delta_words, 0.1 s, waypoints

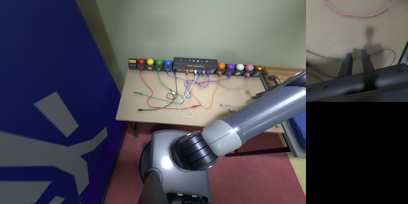R 695 653 392, -1 94 34, 82 -19 54, 24. Base. Head 5 62. Camera 729, 0 88 47, 100 0 0

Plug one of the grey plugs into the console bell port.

R left 150 down 15 near 35 tipnear 6 ccw 45 tipleft 7 B500500500 E499499
